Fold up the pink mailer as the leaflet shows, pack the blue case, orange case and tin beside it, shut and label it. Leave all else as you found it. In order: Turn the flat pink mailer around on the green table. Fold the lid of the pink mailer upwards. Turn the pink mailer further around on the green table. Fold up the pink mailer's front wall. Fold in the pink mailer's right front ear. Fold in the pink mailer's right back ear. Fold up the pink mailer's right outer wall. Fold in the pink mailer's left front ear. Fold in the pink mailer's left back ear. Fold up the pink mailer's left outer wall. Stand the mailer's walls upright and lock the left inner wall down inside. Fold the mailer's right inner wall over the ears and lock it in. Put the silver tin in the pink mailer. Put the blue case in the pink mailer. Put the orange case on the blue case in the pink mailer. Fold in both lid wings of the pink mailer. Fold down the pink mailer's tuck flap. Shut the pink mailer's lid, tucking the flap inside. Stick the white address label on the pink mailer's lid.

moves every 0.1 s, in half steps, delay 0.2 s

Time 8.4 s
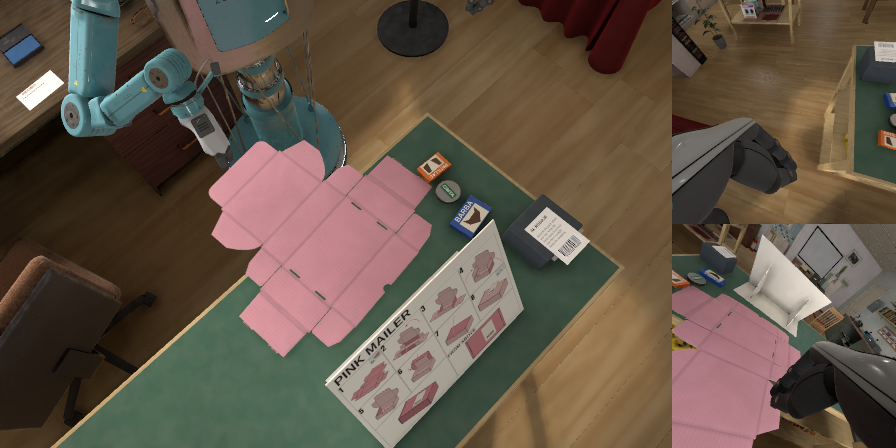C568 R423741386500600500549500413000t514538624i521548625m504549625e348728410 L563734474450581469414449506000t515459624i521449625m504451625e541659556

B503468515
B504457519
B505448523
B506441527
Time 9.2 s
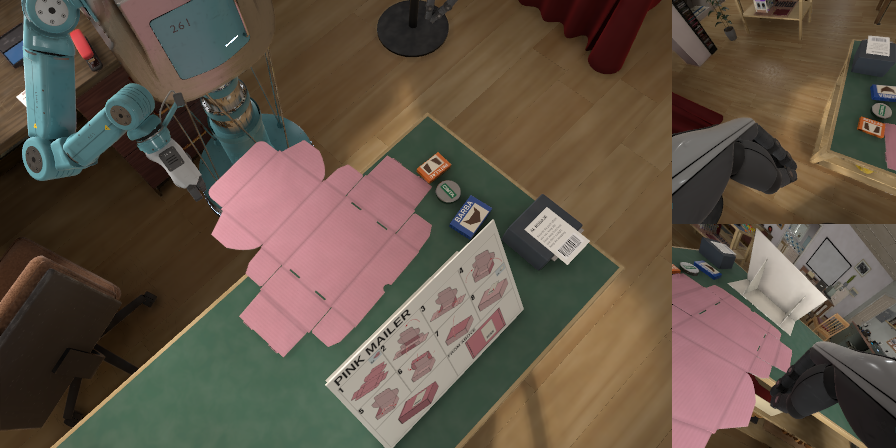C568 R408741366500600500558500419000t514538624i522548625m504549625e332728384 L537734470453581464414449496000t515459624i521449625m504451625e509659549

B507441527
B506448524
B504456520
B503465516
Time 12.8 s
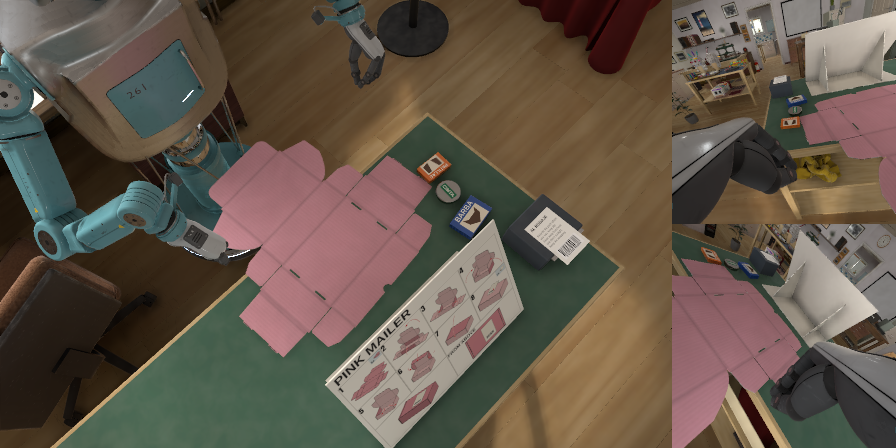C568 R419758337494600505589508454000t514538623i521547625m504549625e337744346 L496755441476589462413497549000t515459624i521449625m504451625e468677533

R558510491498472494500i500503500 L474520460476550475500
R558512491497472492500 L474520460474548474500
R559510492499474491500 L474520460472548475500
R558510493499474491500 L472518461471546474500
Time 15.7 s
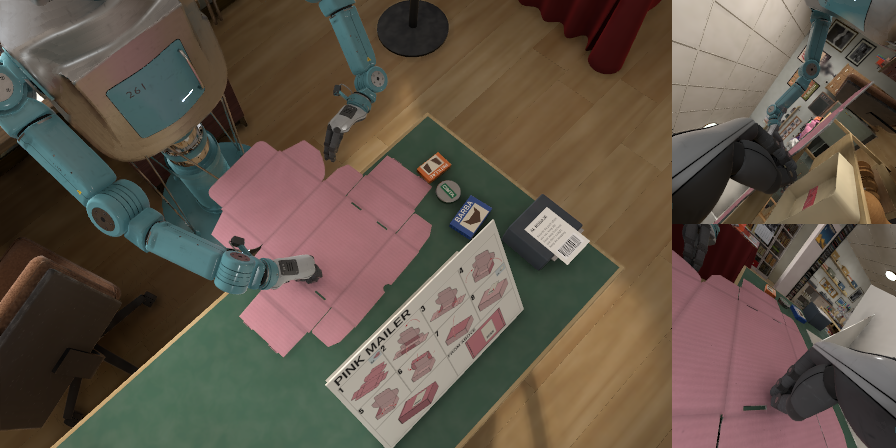C568 R463784330509600502597491522000t514539623i521548625m504549625e373730353 L475790413466567434531574560000t515459624i521449625m504451625e473734504

R498514501t503526486
Rt504524488
Ri501483492
Rt505525488
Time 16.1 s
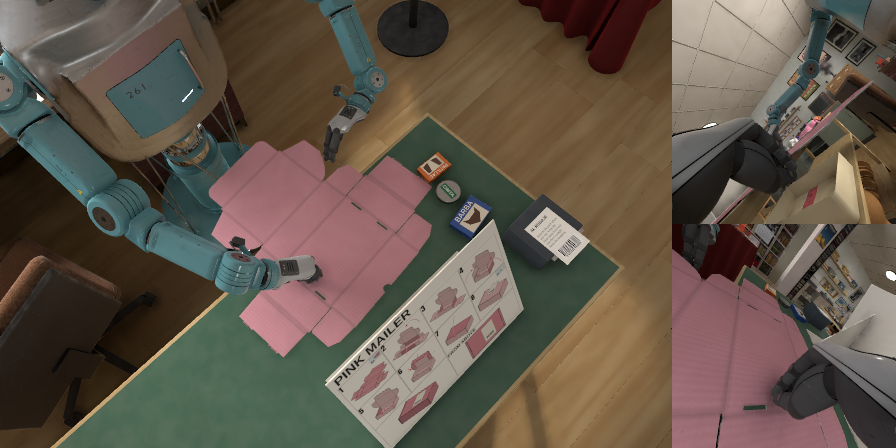C568 R463784330509600502597491522000t513543622i519549624m506548624e373730353 L475790412466567434531574560000t515459624i521449625m504451625e473734504

Rt505526488
R497510502i500482491 L494500499
R497508502 L488500496
L483500496
Rt505526487i498481490 L478498500
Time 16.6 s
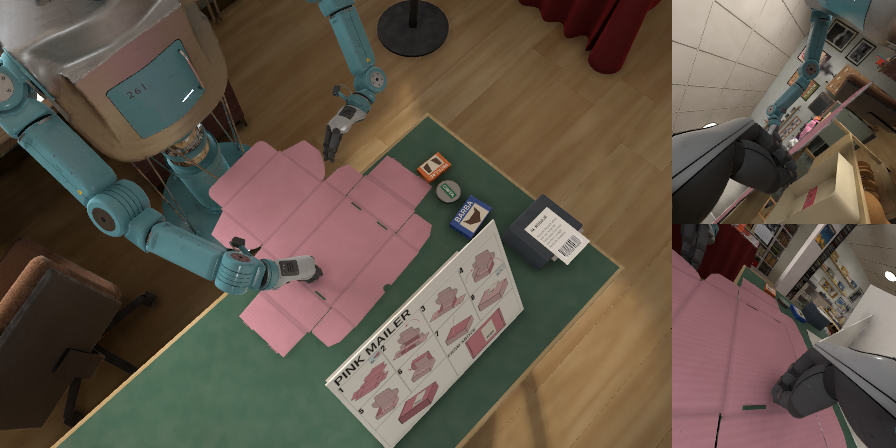C568 R463784330510600502597490522000t514544622i520550625m507549624e373730353 L475790412466567434531574560000t515459624i521449625m504451625e473734505

L464496504
L452494503
Rt504525488i497481491 L441490500500502500500
L437488498
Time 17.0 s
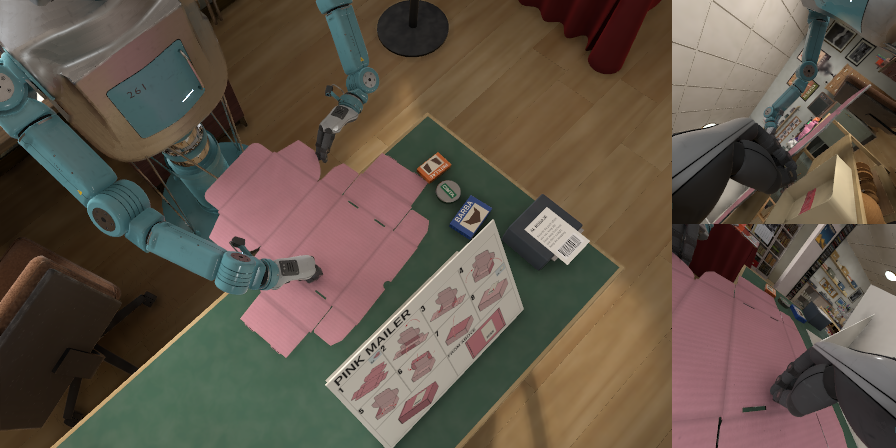C568 R463784330509600502597490522000t515545622i522549625m507549624e373730353 L469790412466567434531574560000t515460624i521450625m504451625e473733507

L438492497t500498499
Rm498491495 L445494496
Ri498480490 L459496496
L473498496500502500500i500501500
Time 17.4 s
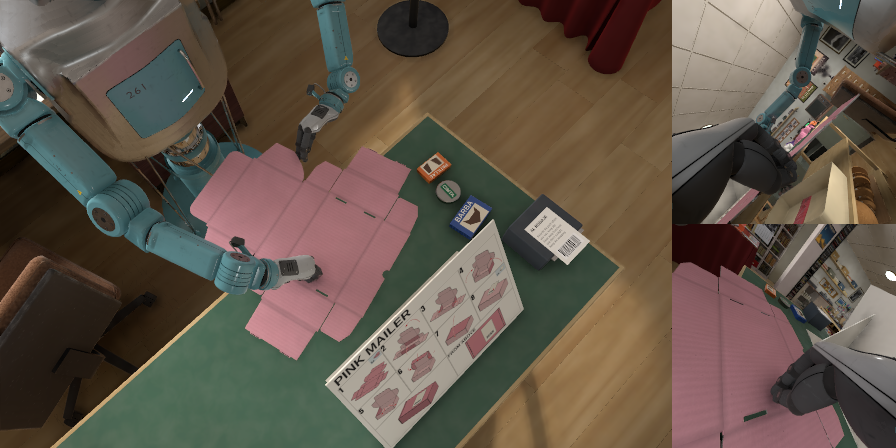C568 R463784330509600502597490522000t514545623i521550625m507549625e373730353 L456788412466567434531574560000t515460624i521450625m504451625e471732512

L486500497
hold
hold
hold
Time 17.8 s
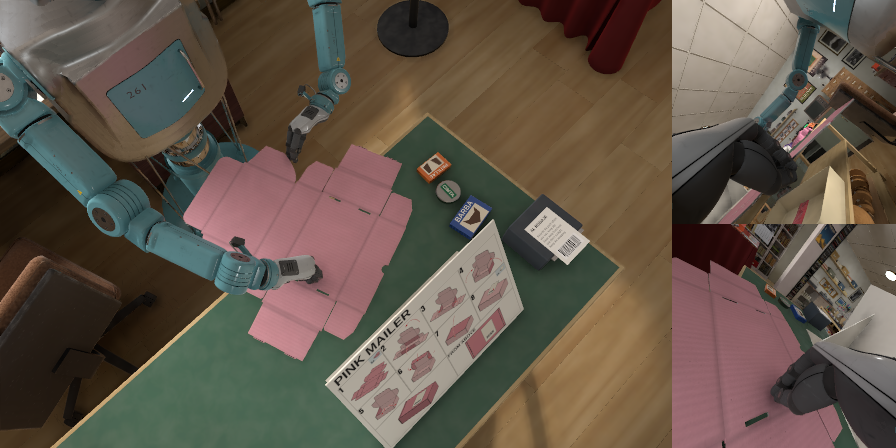C568 R463784330509600502597490522000t513546622i521549625m504549624e373730353 L451787412466567434532574559000t514460623i521450625m504451625e470733513

L496500498
L487500494
L466500491
L444500487500502500500
L428500480
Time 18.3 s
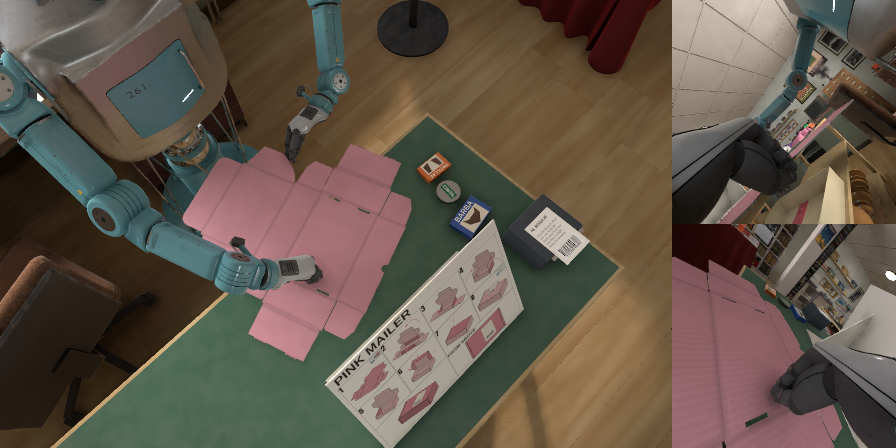C568 R463784330509600502597491522000t513546622i521549625m504549624e373730353 L450787411466567434532574559000t514460624i521451625m504451625e470733513

L417500475500502500500
L414500470
L418500465500502500500
L425500465503502501500
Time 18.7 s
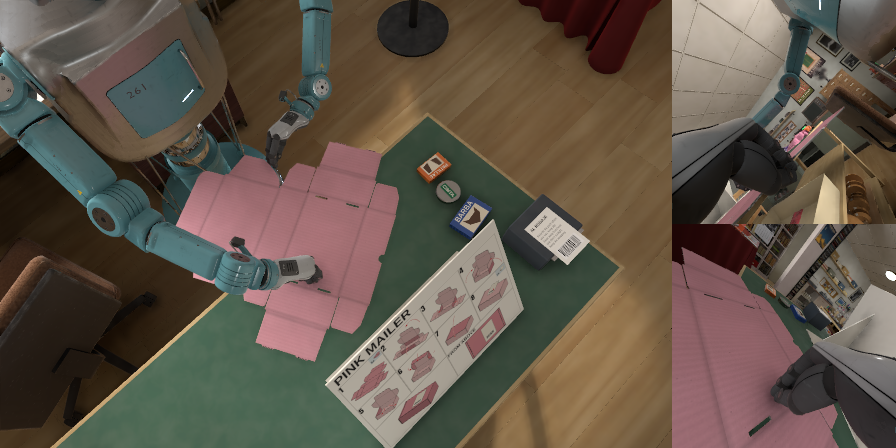C568 R463784330509600502597491522000t513546622i521549625m504549624e373730353 L436787408465567435532574559000t514460624i521451625m504451625e467737512

L437498469504502499500
L456498476503502498500
L475498483503502498500
L490500492
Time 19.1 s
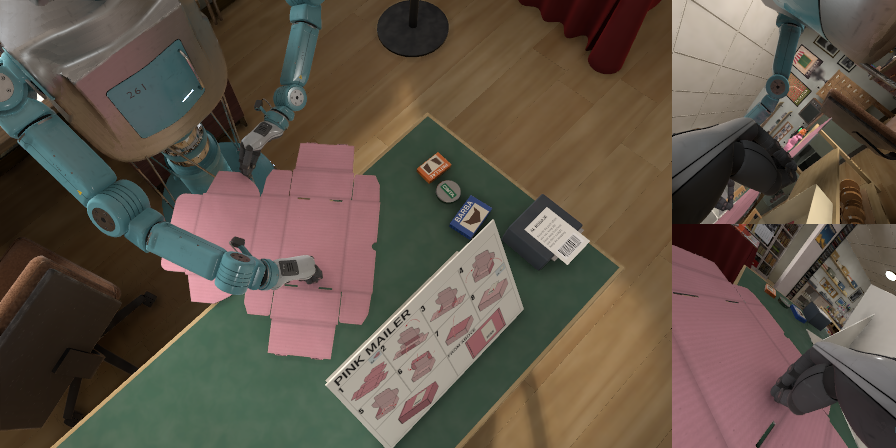C568 R463784330509600502597491522000t513546622i521548625m504549624e373730353 L420787401464568436533573560000t514460623i521450625m504452624e464743507

hold
hold
L495500492502500499500
L485500481503500498500
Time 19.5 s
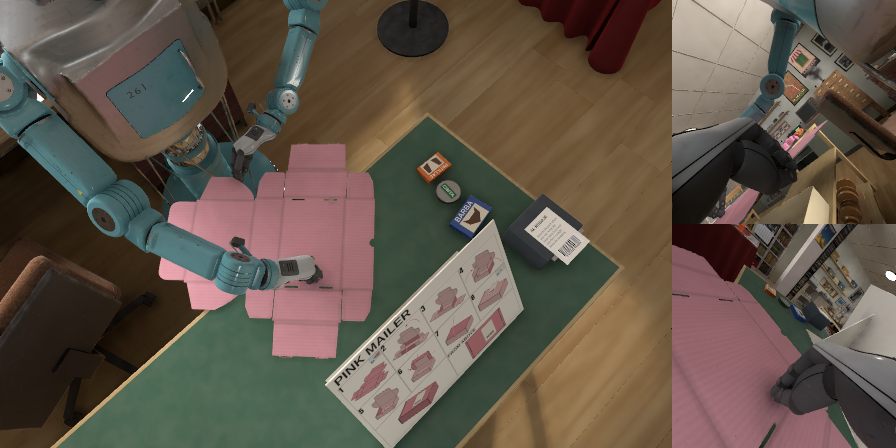C568 R463784330509600502597491522000t513546622i521548625m504549624e373730353 L417787399465570438534572561000t514460623i521450625m504452624e464744505

L464500466505502497500
L441502453508502495500
L423500433511502495500
L418502418513502494500
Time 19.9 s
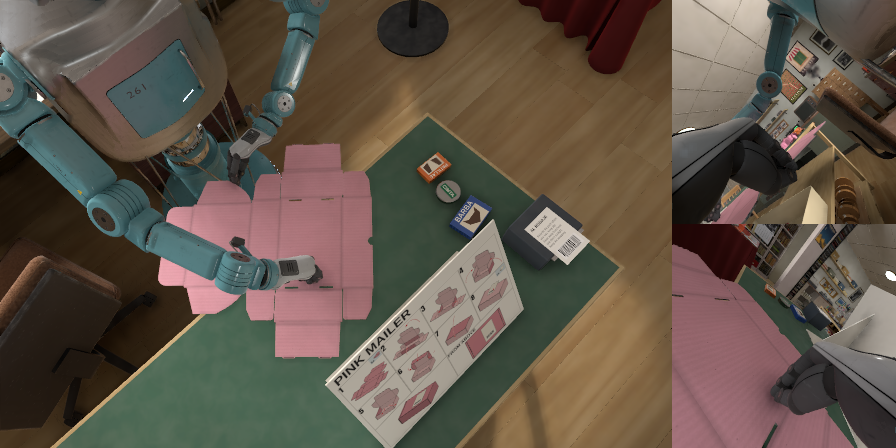C568 R463784330509600502597491522000t513546622i521548625m504549624e373730353 L415787397465571439535570562000t514460623i521450625m504452624e464745501

L423502407512502492500
L429502403513502491500
L439502399513502491500i500502499
L448502402512504492500t500497499
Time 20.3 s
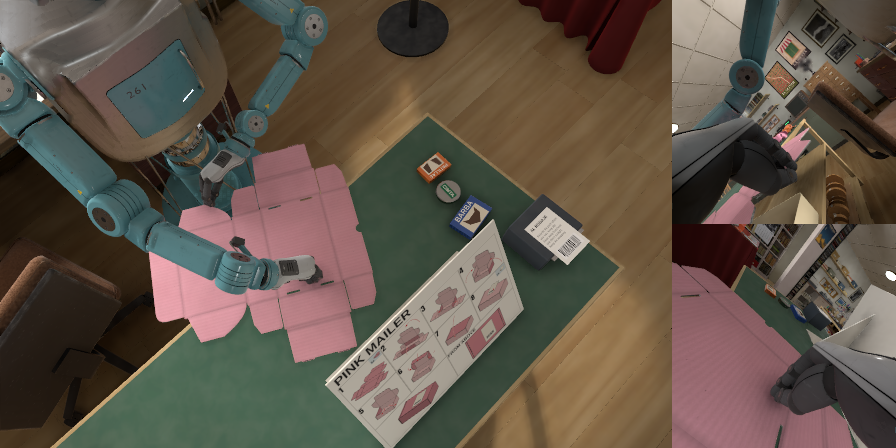C568 R463784330509600502597491522000t513547622i521548625m504549624e373730353 L397788380468577446539563567000t514460624i521450625m504453624e462750480

L463502417508502495500e481472391
L476502434507502496500e484472417
L489502457505500497500
L495500474
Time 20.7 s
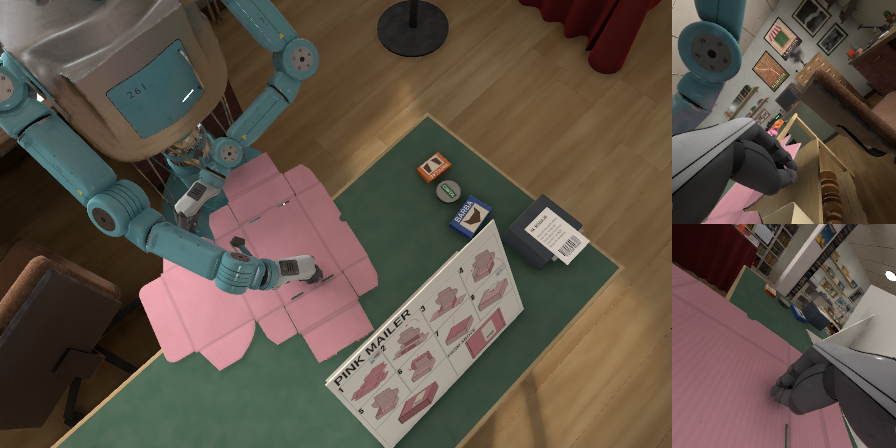C568 R463784330509600502597490522000t513547622i521548625m504549624e373730353 L386788361471583453544555571000t515460623i521450625m504453623e458747454

Rt506521490i498484492m501492496 L500500488
Rt504513494i500489495m500495498
Rt502505497i500495498m500498499
Rt500496500i499501501m499501501 Lt500496500
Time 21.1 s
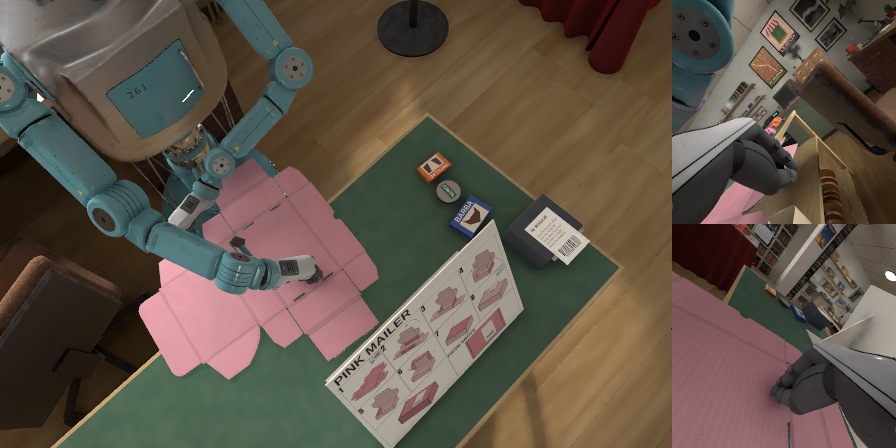C568 R463784330509600502597490522000t513547622i521548625m504549624e373730353 L384788355472585455545553572000t515460623i521450625m504453624e456744446

Rt500495500i498503501m500502501
Rt500497500i499502501 L502502499
Rm500502501 Le492512510
Le483524518
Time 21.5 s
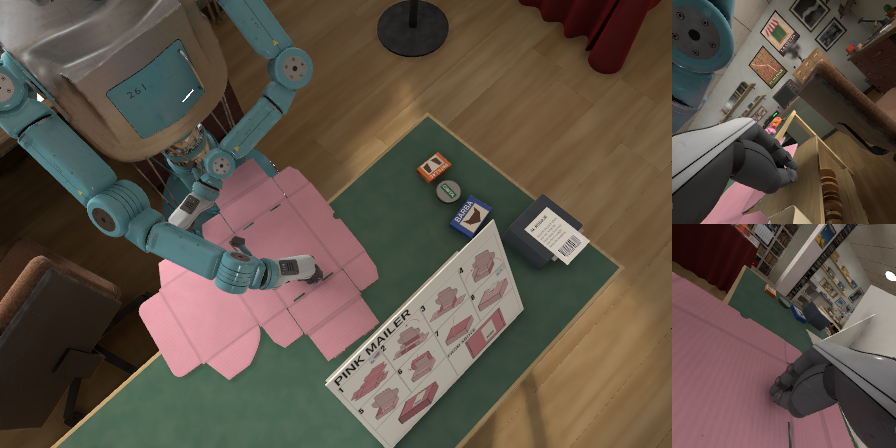C568 R463784330509600502597490522000t513544622i523548625m503549624e373730353 L384788355472585455545553572000t514460624i521450625m504452624e456744446

Rt500498500 Lt501497499e479528523
Ri501501500 Le476528522
Le474528522
Ri501502501 Le469530522
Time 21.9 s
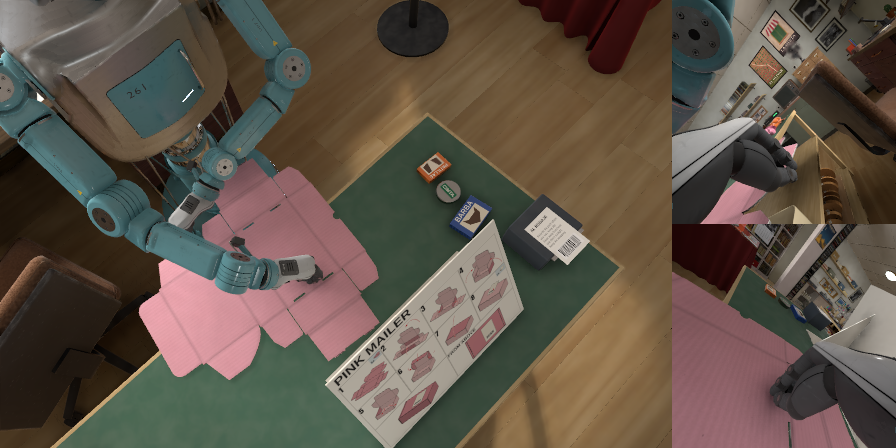C568 R463784330509600502597490522000t513543621i522549625m503549624e373730353 L384788355472585455544553572000t515459624i521449625m504452624e453748449

Lt500497499e465530523
Le460530523
L499500498500502500500e453532523
Rm499502501 Le446532523
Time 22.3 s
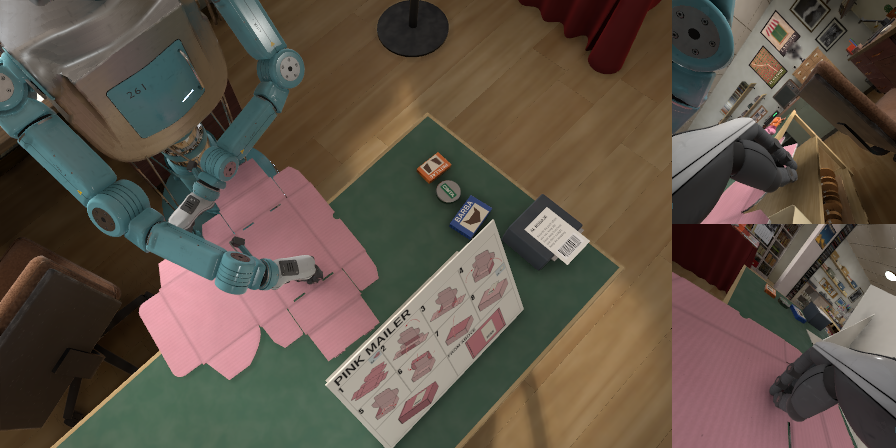C568 R463784330509600502597490522000t513543621i523549625m503550624e373730353 L384789355472585455544553572000t515459624i521449625m504452624e447754454

Ri500501500 Le453526519
Rt500499501
hold
hold
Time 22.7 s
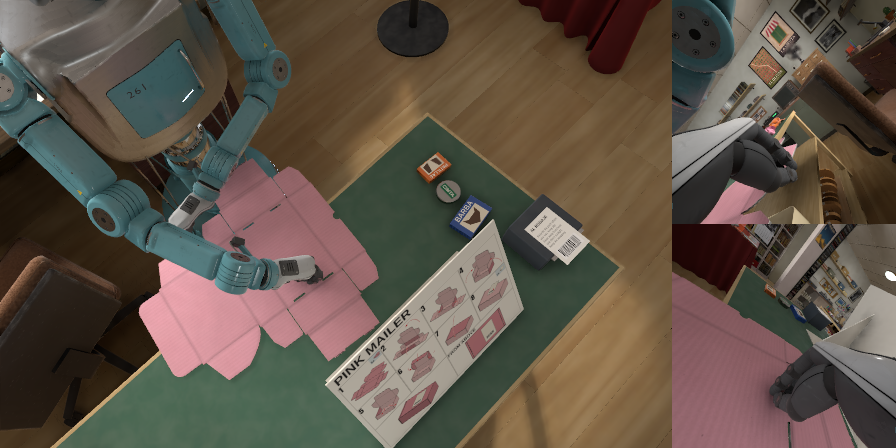C568 R463784330509600502597490522000t513542621i523549625m503550624e373730353 L384788355472585455545553572000t515459624i521449625m504452624e438760459

Rm500501501
hold
R498504501 L501488502
R498494501 L503458512
R498482501 L519442519503496498500
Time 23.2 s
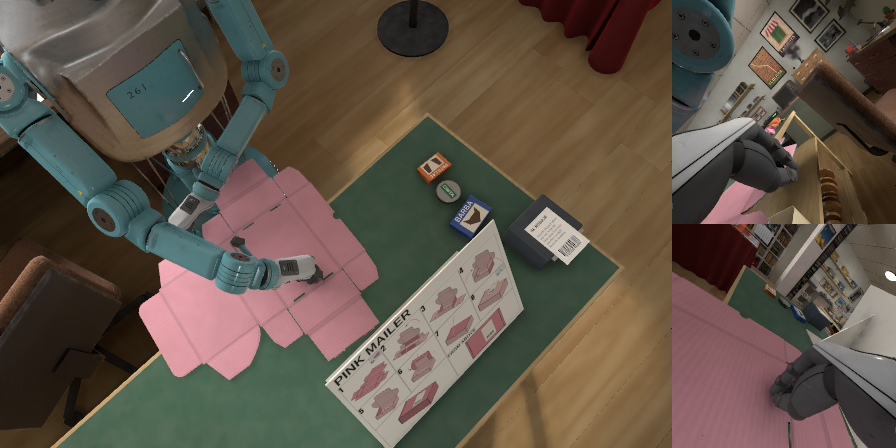C568 R463784330509600502597490522000t513543622i523549625m503549624e373730353 L384789355472585455545553572000t515459624i521449625m504452624e437760459

R500470500t501500500 L554458513508492495500
R487472499506502498500 L583486503513486491500
R456486495521510496500 L601500494515484490500
R423500495538518492500i499499500 L604502492516486492500
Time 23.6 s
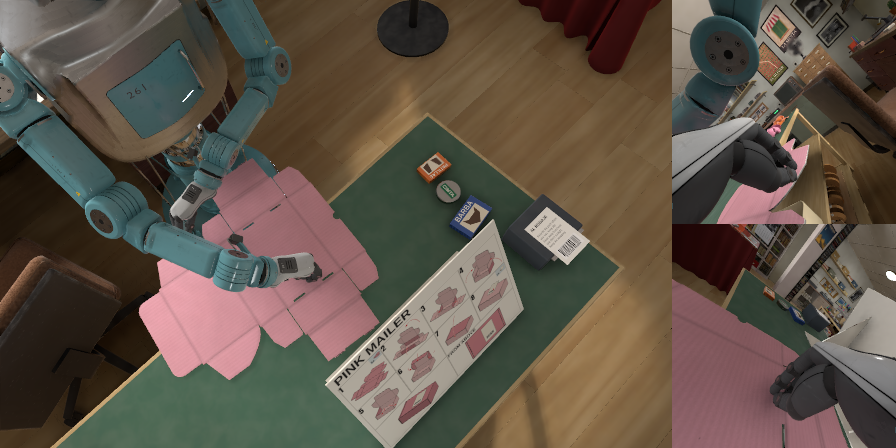C568 R462780330509600502597491522000t513543622i523550625m503550625e372731352 L392779358476587457543549575000t515459624i521449625m504451625e439761462

R398502497546524487500m501499500 L603502490516486492500
R384500502548528483500t501500501 L602504491517488494500
R376498504546532479500 L602504491516490495500
R376496507545534478500 L603500490514492496500
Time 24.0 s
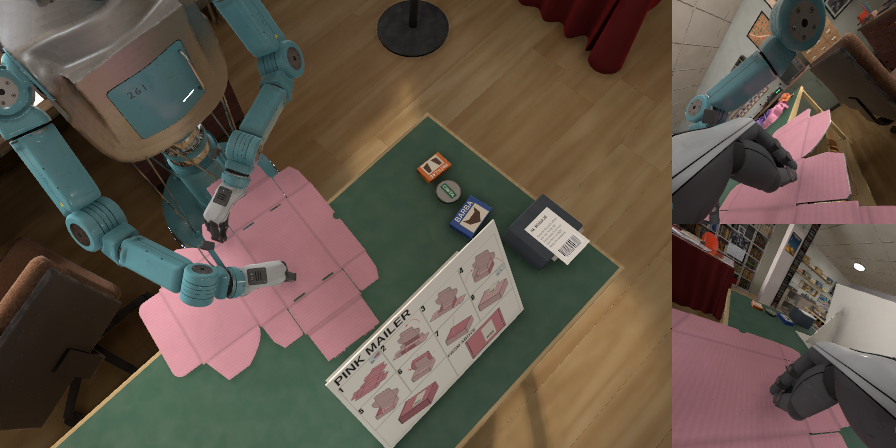C568 R446779331518595526598480505000t513543622i522550626m503550625e356741350 L413780356486593465538538585000t515459624i521449625m504451625e447757462

R376496511541536475500 L605502493514492496500
R380494514539540475500m500499499 L605500493512492497500
R384496516537544476500 L606500498509492496500
R384496516536544474500 L604500499506492498500
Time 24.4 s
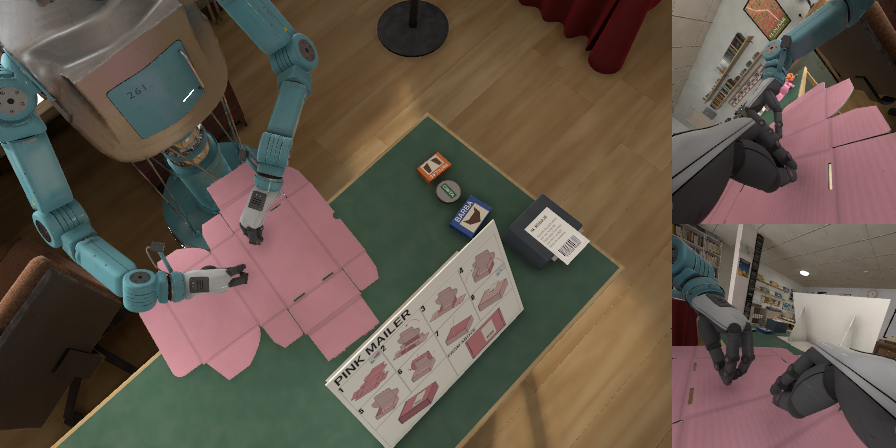C568 R421777334542579545590467473000t514542623i522550626m504550626e326755357 L435781355490596475533527590000t515459624i521449625m504451625e457750459

R386498515532546476500 L601500501505492497500
R388500515532546479500 L582504501503494498500
R393502519532546479500t501501500 L546514501501496497500
R401508524534546478500 L514526500
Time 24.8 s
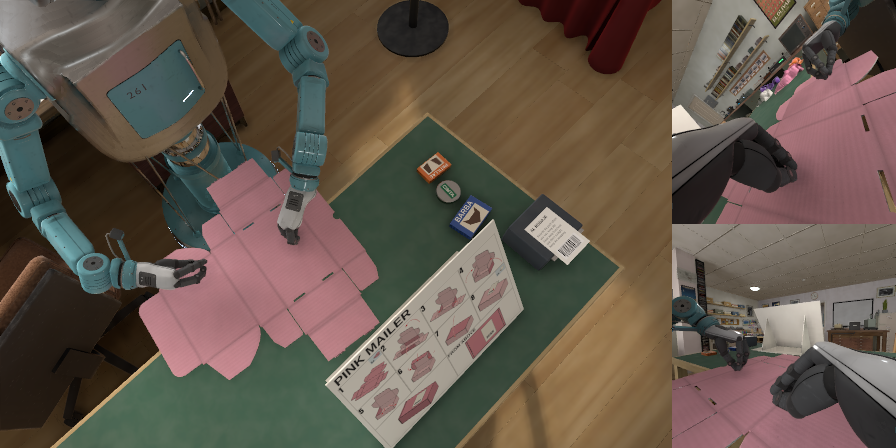C568 R402775337566561544573464442000t514542623i522550626m504550625e302760378 L454781355492597478529523593000t515459624i521449625m504451625e464744458

R408514527535542480500 L500530500
R416518529535536480500e480478613 L498526501
R425520525535532477500e482474586 L498524501t501490496i499508497m500503499
R433532522535528477500e482474564 Lt502480491i498516493m500507497
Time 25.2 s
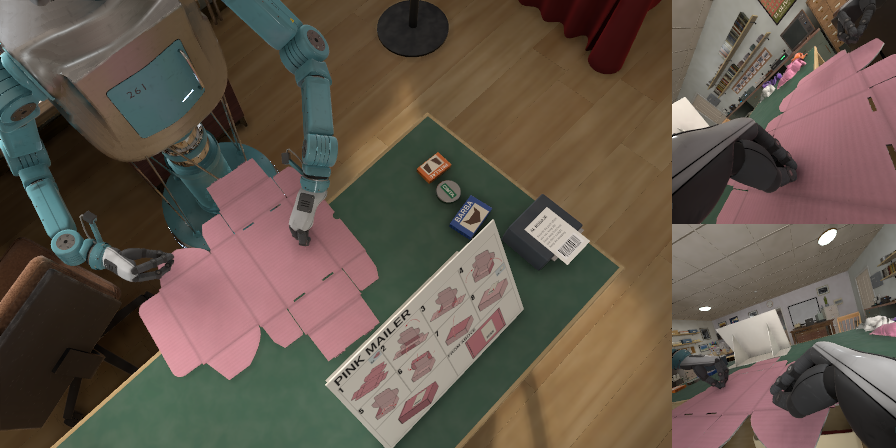C568 R379776342587538530542474413000t514543623i522550626m504550625e291758405 L460783355494597478528523593000t515458624i521449626m504451625e464743458

R435558521539524479500e485480543 Lt503473486i498521490m501509495
R445574519539518479500e501494528 Lt503475487i498520490m501508495
R469568511533510474500e527514509 L497520499
R490552499525504469500e543528489 Lt504477488
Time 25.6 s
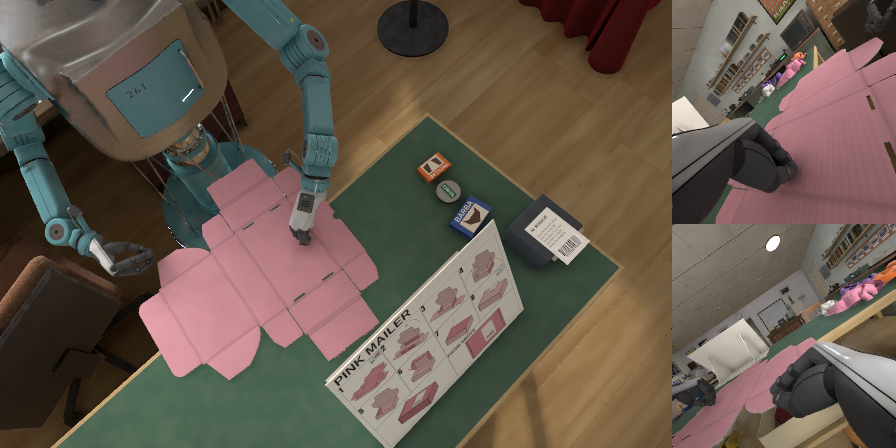C568 R367782346596519521523490403000t514543623i522550626m504550625e287753420 L461784355494597478528523593000t514455622i521449625m504452624e464744458

R505544490521500467500e547534469
R513536480519496466500 Lt505476488i498521490
R524524468513494468500
R539510460505490475500i499498500
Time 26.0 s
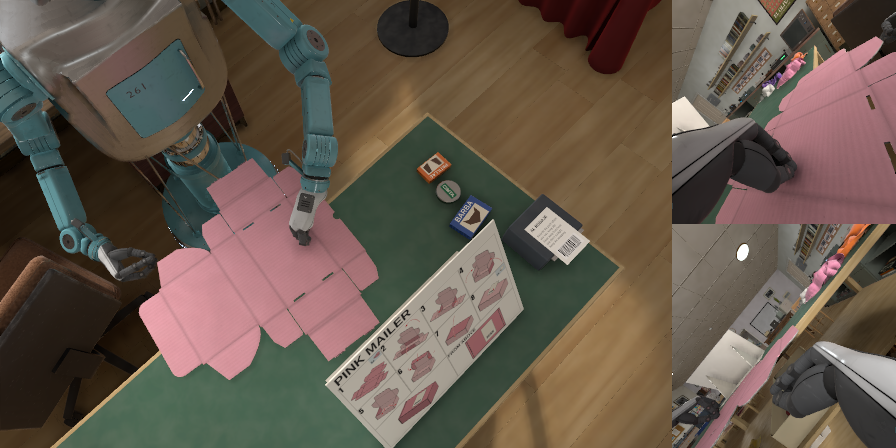C568 R363794346598491518519507402000t514543623i522550626m504550625e295757419 L460784355494597478528523593000t514454622i521450625m505452624e464744458

R563500464499482484500
R579494470495476492500 Li497520490
R583492477491474501500
R580494479491476508500
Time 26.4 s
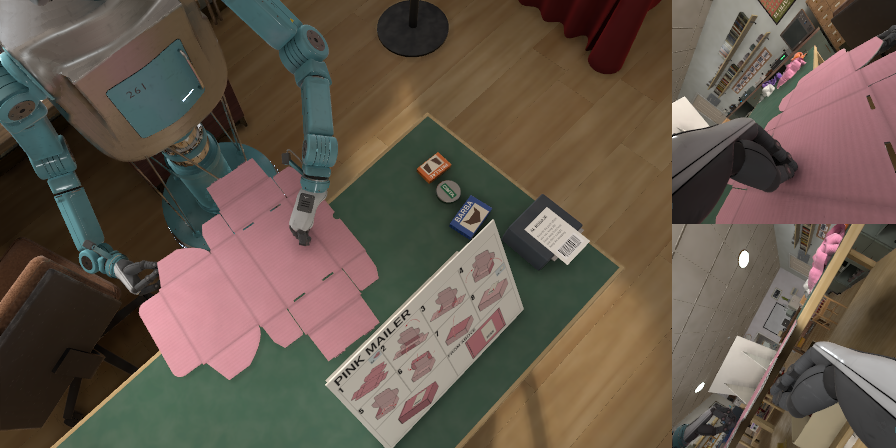C568 R370795340594475525527506404000t513543623i522550626m504550625e305764405 L461784355494597478528523593000t514454622i522450625m505452624e464744458

R579494482495484510500
R571486485498492511500i500499500e512502475
R549468492495500508500
R530452495496506505500
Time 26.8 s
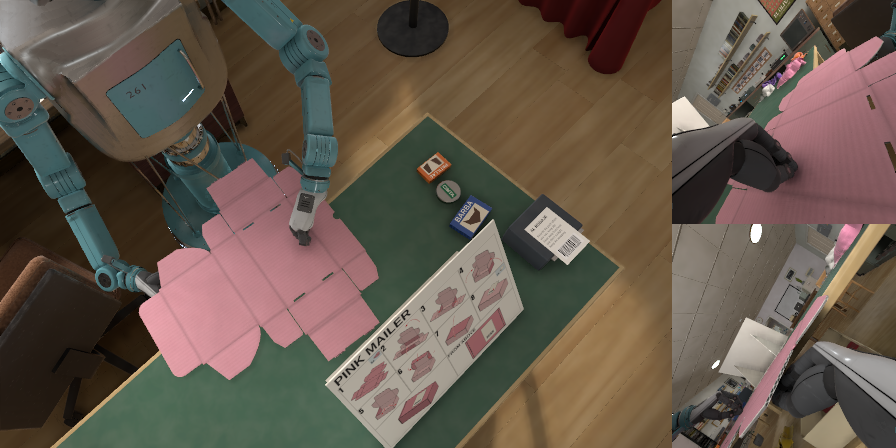C568 R389793336589479541543502410000t513542623i522550626m504550625e312765393 L461784355494597478528523593000t514454622i522450625m505452624e464744458

R524444496499510506500
R531444496498510511500
R544450498498510518500
R556454497495508522500t500500499
